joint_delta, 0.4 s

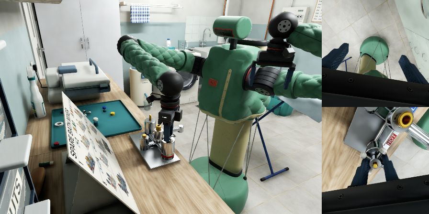R joints 108 11 -102 90 -72 82 -41, 747 162 967, 0 0 -100, -89 -46 0, 30. L joints 131 78 -90 136 -54 110 -85, 416 362 1157, -1 0 -100, 50 -86 0, 110. Torso joints 528. Base. Camera 1226 622 1384, -63 -66 -41, -73 68 2

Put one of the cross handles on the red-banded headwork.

R500500496501500496500510 B500500500
